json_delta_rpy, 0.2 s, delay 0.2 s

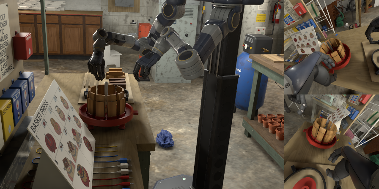R 481 -238 139, -13 14 -98, 65 76 2, 26, tips 15 26 124, 24 67 125, 7 67 125, -10 40 66, -21 39 59. L 364 2 196, 4 -20 -98, -98 -21 0, 22, tips 15 -28 123, 24 -66 125, 6 -65 125, -10 -40 66, -21 -39 59. Base. Camera 991 1280 621, -42 -84 -34, -90 43 4

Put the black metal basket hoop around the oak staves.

{"right": {"position": {"x": -13.2, "y": -39.9, "z": -18.2}, "rotation": {"roll": 1.7, "pitch": 2.0, "yaw": -7.8}}, "left": {"position": {"x": -0.8, "y": -40.9, "z": -25.3}, "rotation": {"roll": -1.4, "pitch": -0.4, "yaw": 1.8}, "grip": 0.27}}
